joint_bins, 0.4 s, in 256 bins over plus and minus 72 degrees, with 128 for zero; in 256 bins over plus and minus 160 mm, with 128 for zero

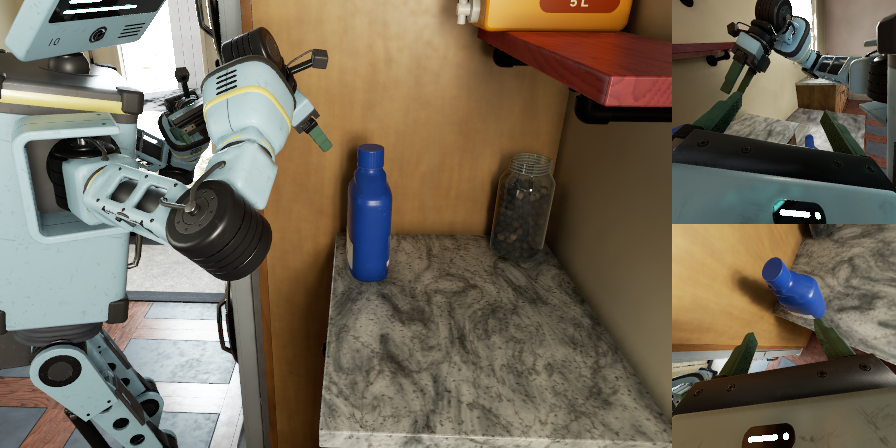R joints 99 74 -47 131 -88 82 60, 405 -278 356, 63 31 -71, 10 -94 -32, 80. L joints 61 16 -50 137 -122 42 -10, 269 -113 351, 2 -100 7, -92 -4 -39, 110. Torso joints 497. Camera -17 -1119 618, 44 79 -43, 87 -49 0

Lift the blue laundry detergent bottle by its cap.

134 92 108 107 102 153 138 185 112 120 107 104 125 88 99 255 128
